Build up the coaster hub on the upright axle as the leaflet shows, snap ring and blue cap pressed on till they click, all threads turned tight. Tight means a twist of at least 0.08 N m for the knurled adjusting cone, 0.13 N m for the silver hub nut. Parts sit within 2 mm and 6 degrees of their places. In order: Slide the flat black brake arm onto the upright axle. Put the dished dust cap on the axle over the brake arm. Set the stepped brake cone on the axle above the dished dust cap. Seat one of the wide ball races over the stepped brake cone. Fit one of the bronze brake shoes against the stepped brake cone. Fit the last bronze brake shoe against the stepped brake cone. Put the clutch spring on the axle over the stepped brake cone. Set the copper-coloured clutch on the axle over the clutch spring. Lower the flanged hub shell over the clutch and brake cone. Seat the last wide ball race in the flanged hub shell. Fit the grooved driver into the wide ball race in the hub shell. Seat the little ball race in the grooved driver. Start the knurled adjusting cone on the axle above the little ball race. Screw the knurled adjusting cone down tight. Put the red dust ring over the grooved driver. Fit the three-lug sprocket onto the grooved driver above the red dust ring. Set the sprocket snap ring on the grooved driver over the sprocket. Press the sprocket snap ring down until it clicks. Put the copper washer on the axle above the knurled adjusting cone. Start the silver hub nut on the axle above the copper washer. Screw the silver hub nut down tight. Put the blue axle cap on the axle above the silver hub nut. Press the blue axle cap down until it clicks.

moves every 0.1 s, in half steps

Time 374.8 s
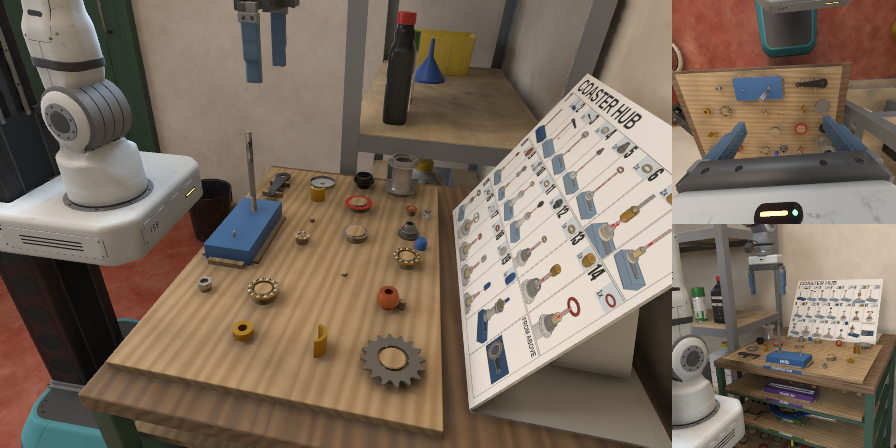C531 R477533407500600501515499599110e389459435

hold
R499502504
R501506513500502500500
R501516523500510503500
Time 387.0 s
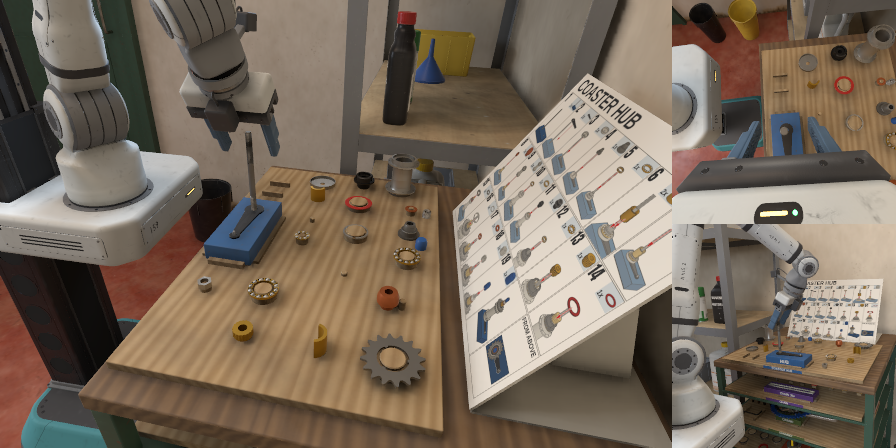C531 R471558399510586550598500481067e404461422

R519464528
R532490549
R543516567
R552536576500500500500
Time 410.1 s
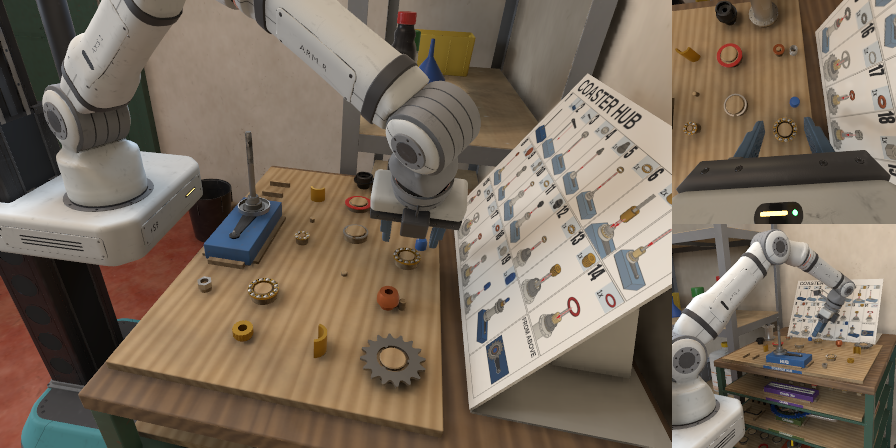C531 R531584375509586550598501481056e453495393

R500502500
hold
hold
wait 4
R500506500
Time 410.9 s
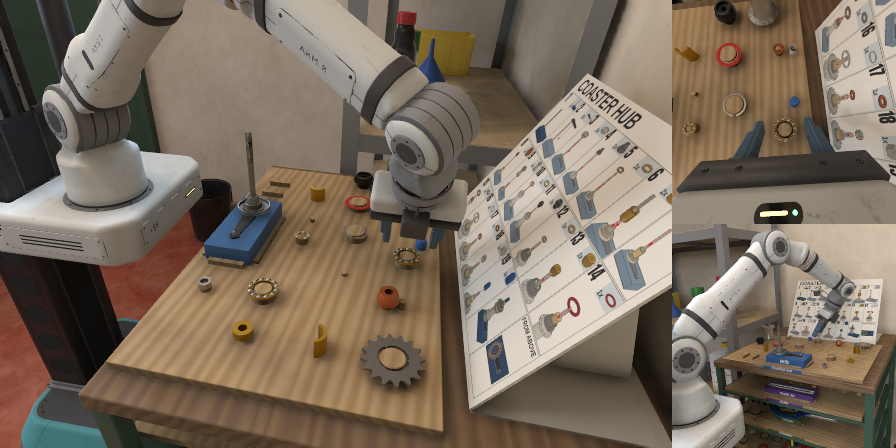C531 R531584375509586550598501480056e453495393

R498514499
R498520499
R500522500
R500518500
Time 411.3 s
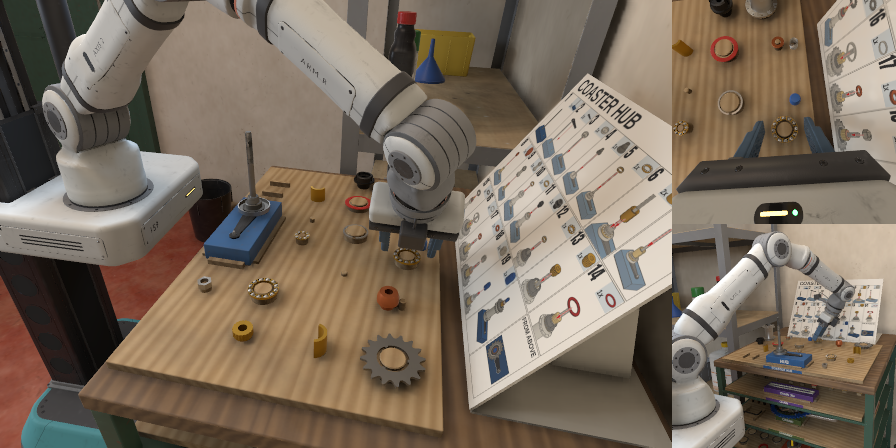C531 R531588375509586550598501480056e454497392

R500514500
hold
hold
R499498502500500500478
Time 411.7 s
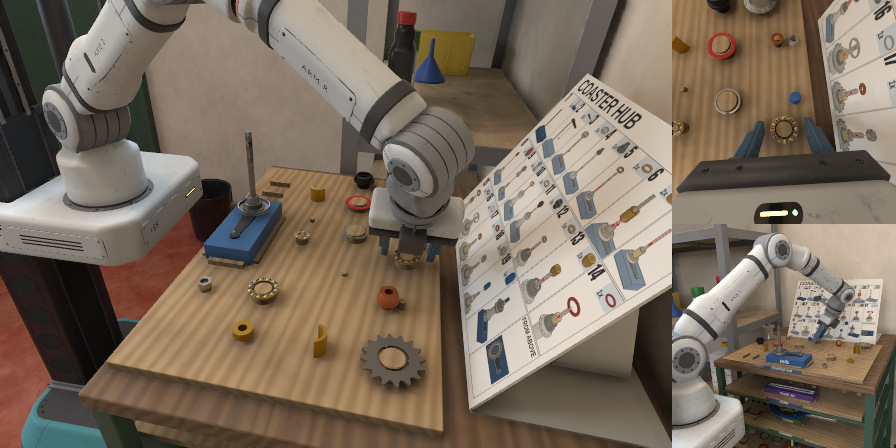C531 R531589375509586550598501480056e455497392

hold
hold
hold
hold
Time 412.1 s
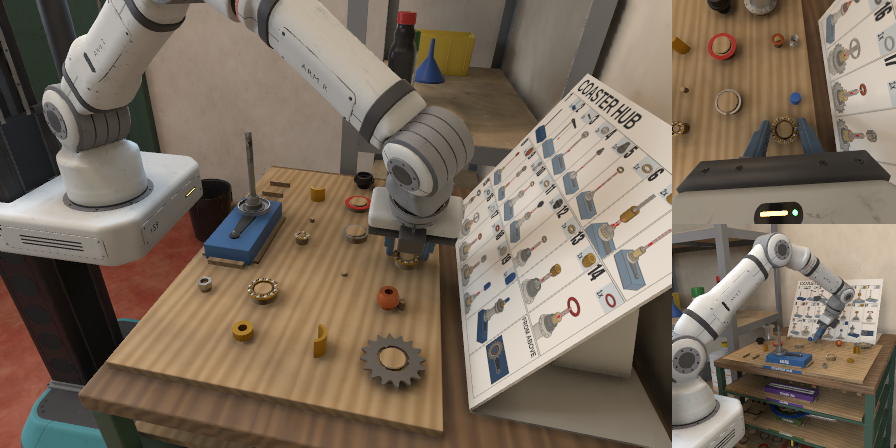C531 R531589375509586550598501480039e455497392

hold
hold
R500500500500500500493
hold
hold
R500500500500500500504
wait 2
R500490500
R497480500
R490466503
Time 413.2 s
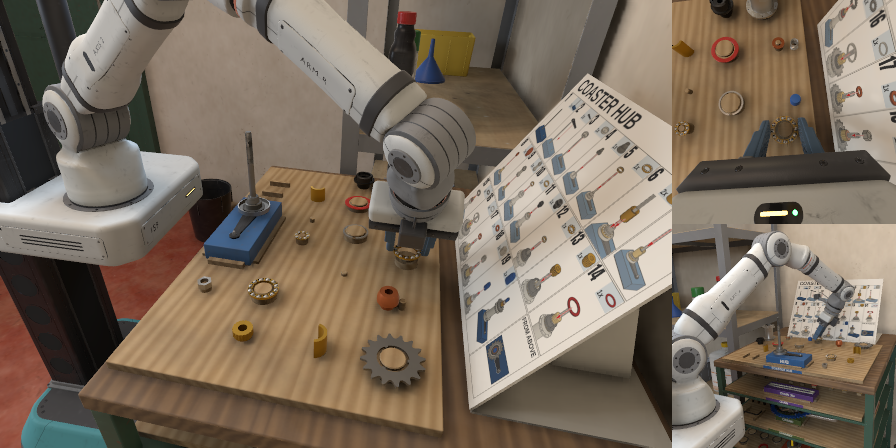C531 R530586376509586550598501480039e454496392

R480456508
R461442514
R441434522
R427432527500498500500
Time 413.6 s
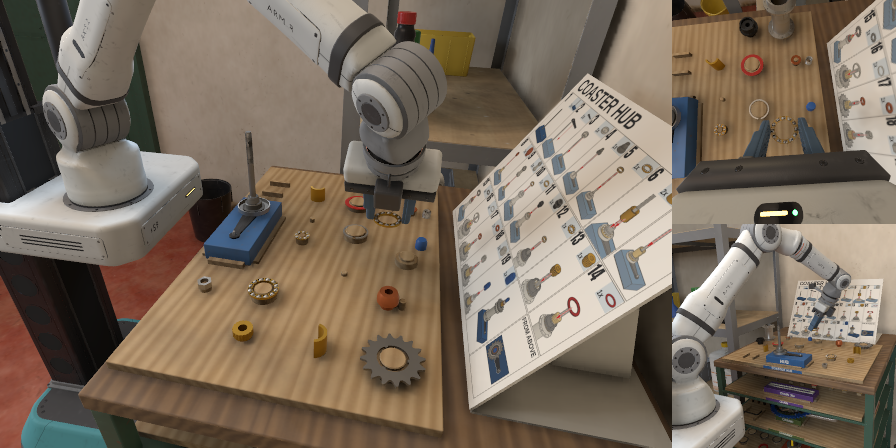C531 R521574379510586549598500480039e446486397

R422436531
R418442533
R415444534
R414448532
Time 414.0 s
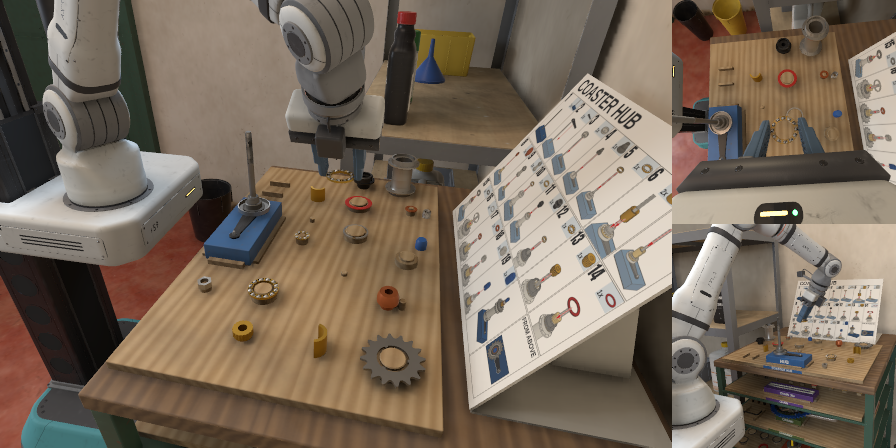C531 R503561386510586549598500481039e430473405

R413450534
R410454535
R411456533
R417462532
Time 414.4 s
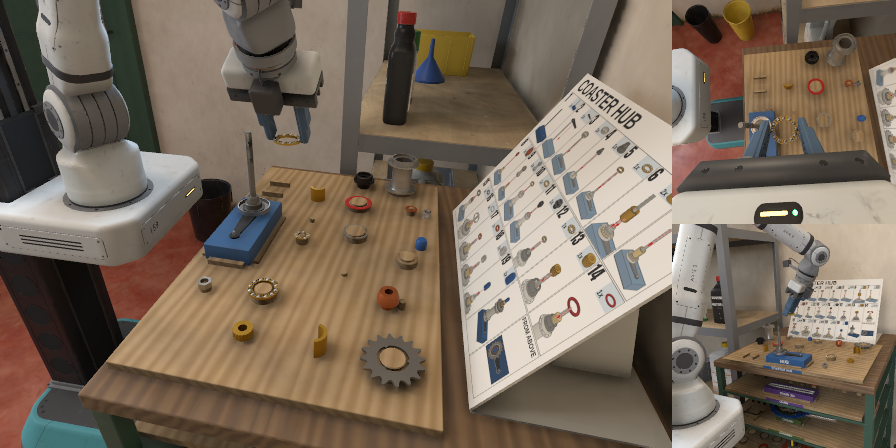C531 R484551393510586549598500481039e413464416

R425470530
R438484525
R454494517
R474504509
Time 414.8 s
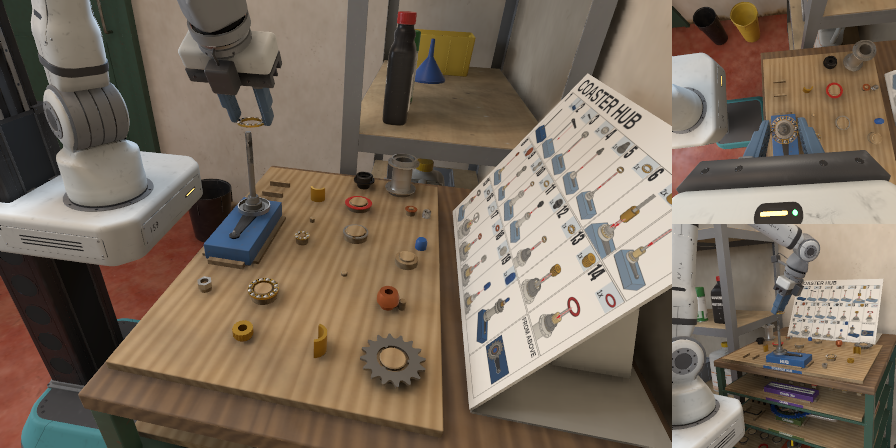C531 R471548398509586550598500481039e401460424

R488510504
R497510500
R500506500
hold
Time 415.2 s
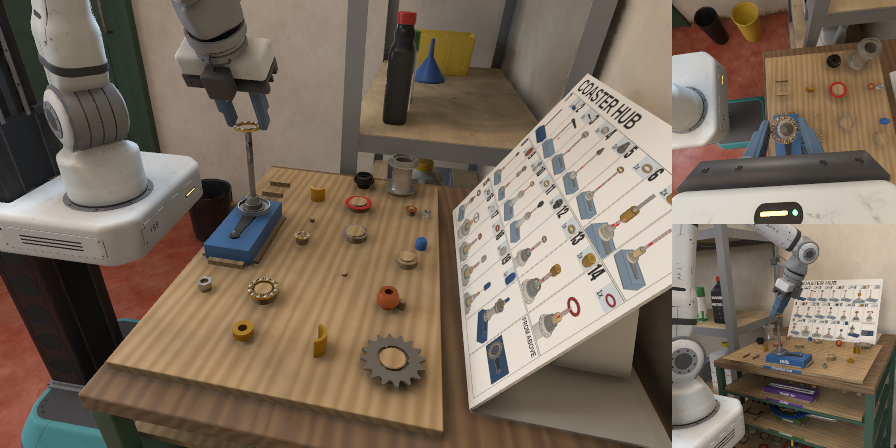C531 R471550398509586550598501481039e401460425

hold
R500500500
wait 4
R500510500
R498522499
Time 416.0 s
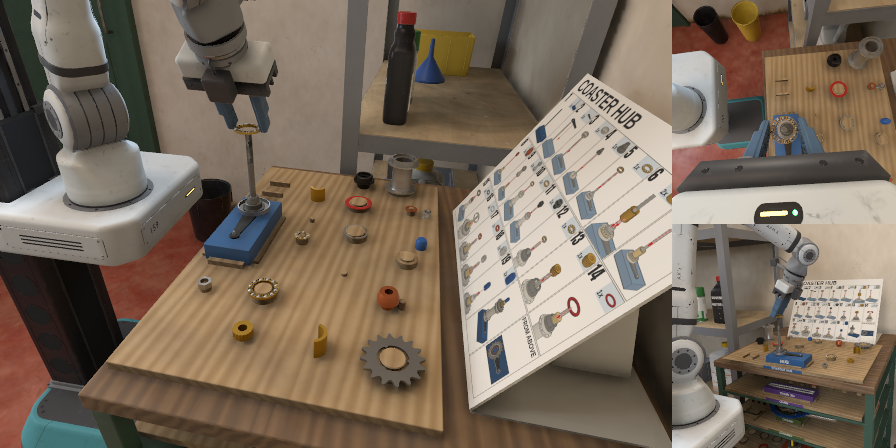C531 R470551398509586550598501481039e401460424

R498540499
R500554500
R500564500
R500566500
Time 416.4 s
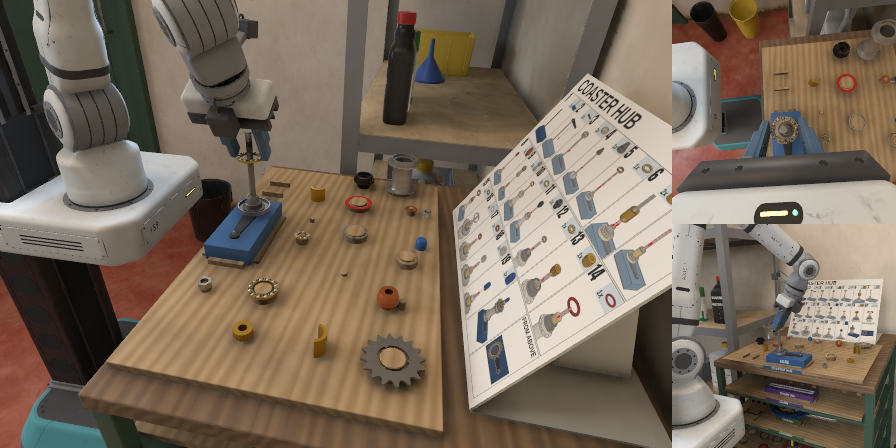C531 R470564398509586550598501481039e405461421

R500566500
R500564500
R501554498
R501542498
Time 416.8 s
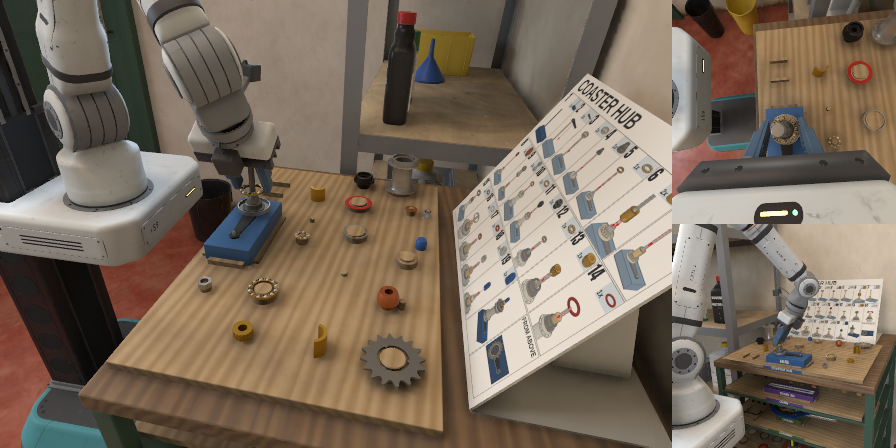C531 R470576398509586550598501481039e411463415

R500530500
R499520502
R500514500
R500510500
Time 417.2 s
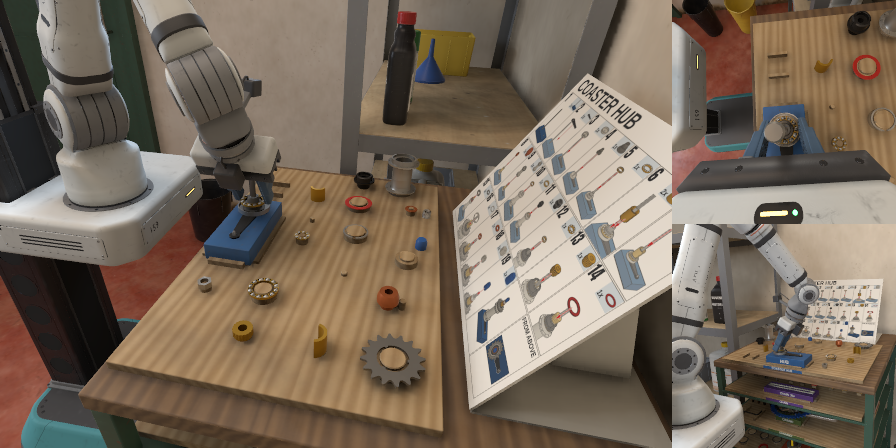C531 R470580398509586550598501481039e414465413

hold
R500506500
hold
hold
R500500500500500500500
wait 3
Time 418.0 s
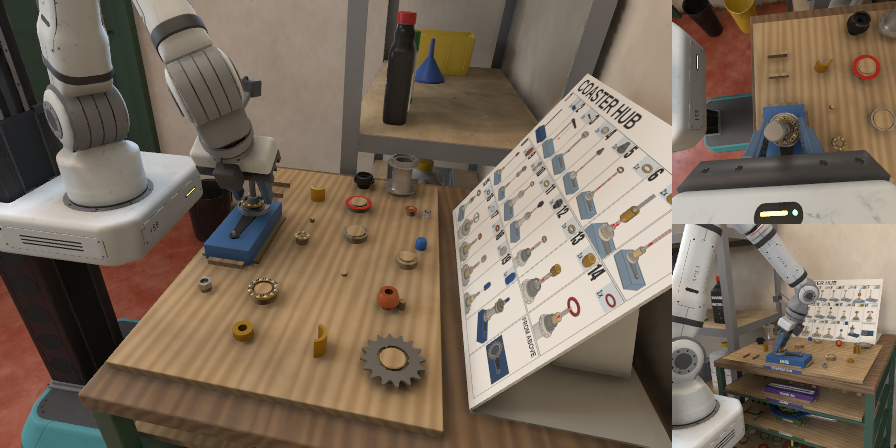C531 R470581398509586550598501481039e414465413

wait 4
R500500500500500500510
R500500500500500500507
hold
hold
R500498500
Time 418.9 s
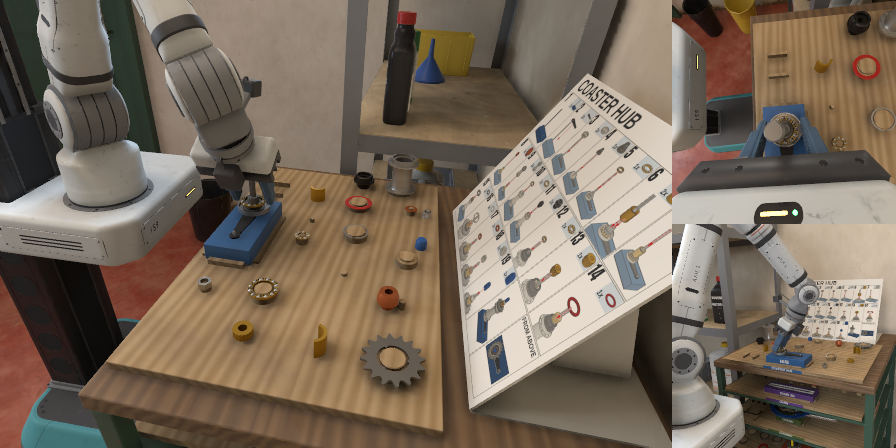C531 R470581398509586550598501481046e414465413

R500496500
R500492503
R500490503
R500488503
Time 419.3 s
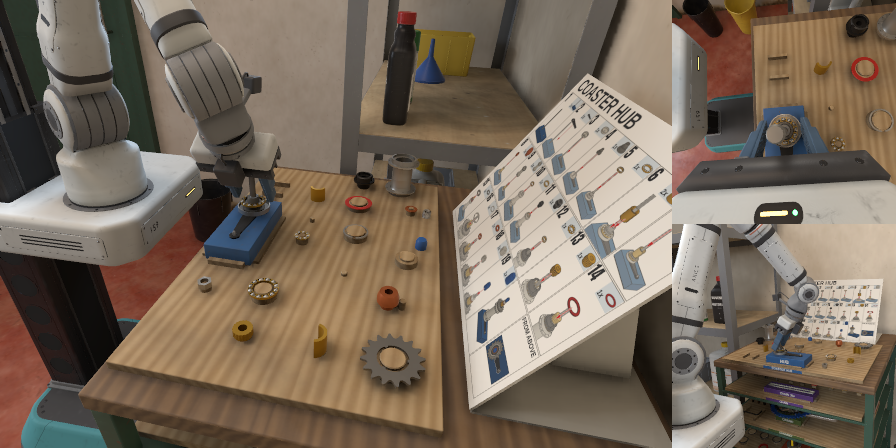C531 R470579399509586550598501481046e413464414

hold
hold
R500500500500500500484
hold
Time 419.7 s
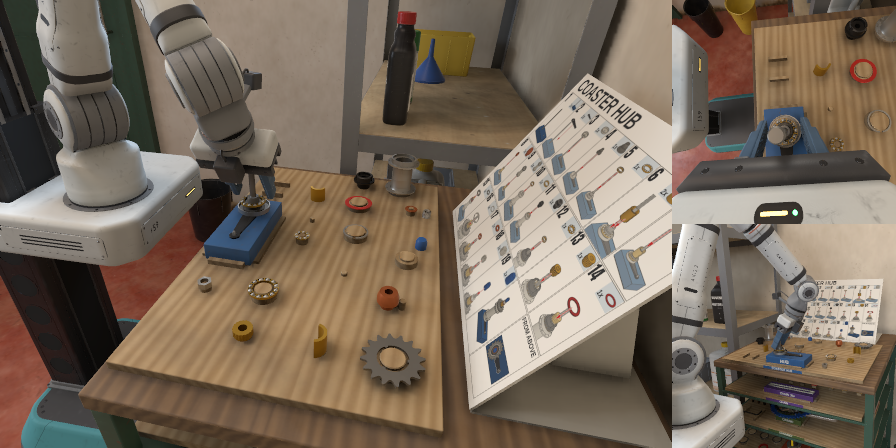C531 R470578399509586550598501481045e413464414

hold
hold
hold
R500504500
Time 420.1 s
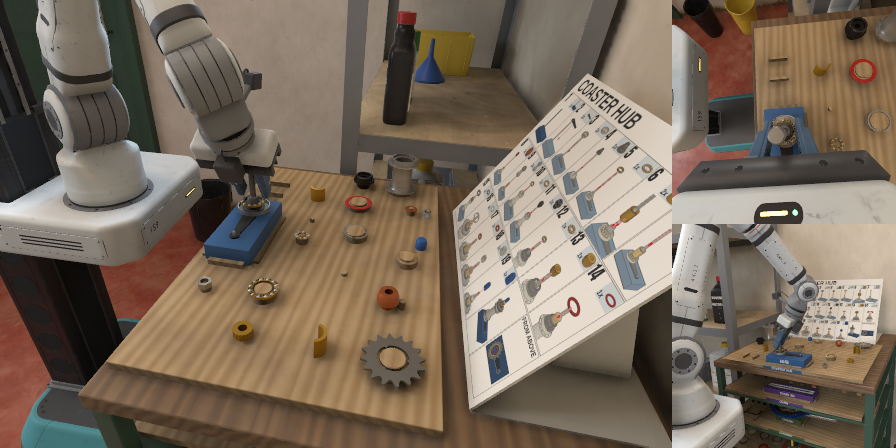C531 R470578399509586550598501481030e413464414

R500508500
R500512500
R500514500
R500522503
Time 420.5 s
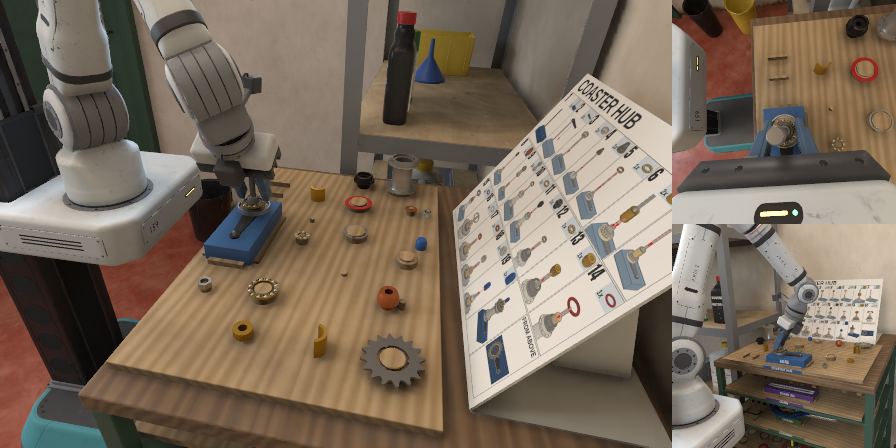C531 R470580399509586550598500481030e414464414

R500526503
R501526506
R501528506
R501530506
hold
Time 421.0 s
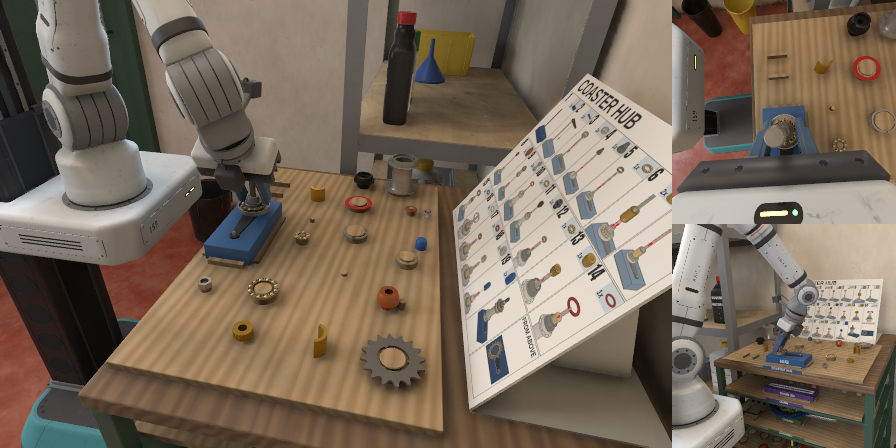C531 R470581399510586550598500481030e415465413

hold
R501518506
R501502506499500502513
R500470507
R501432506
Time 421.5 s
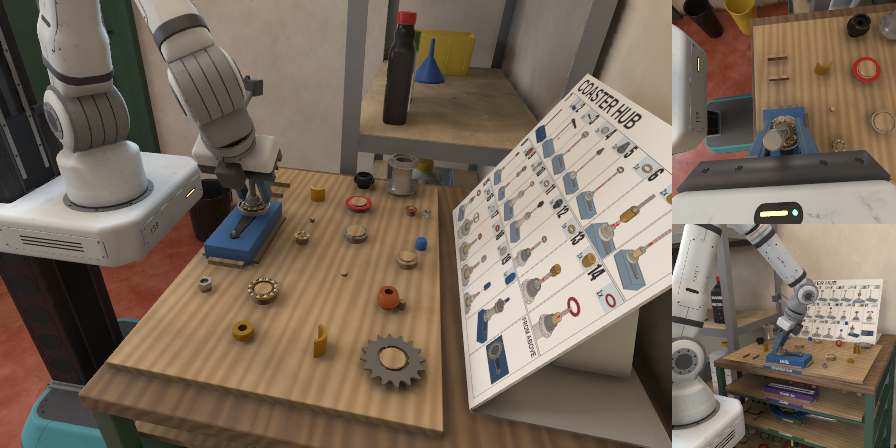C531 R471579400509586550598501481031e413464415

R499402502498500499500
R498394499
R502392494500492500500
R505396486500484500500
